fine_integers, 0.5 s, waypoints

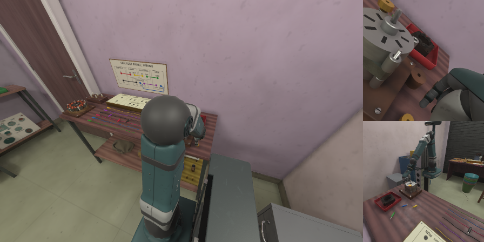R 27 -449 48, 0 -1 -100, -11 -99 1, 23, tips 15 20 124, 15 73 125, 7 44 74. Base. Head -72 39. Camera -34 91 650, 24 -74 -63, -95 -31 0
2716,-44881,4788,31311,-1717,29,2289,1507,2046,12443,1510,7312,12522,660,4359,7403,0,0,0,-12573,6793

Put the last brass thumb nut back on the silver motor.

2939,-45126,1675,31319,-1579,27,2260,1484,2071,12450,1509,7268,12520,657,4353,7354,11,0,6,-12571,6793
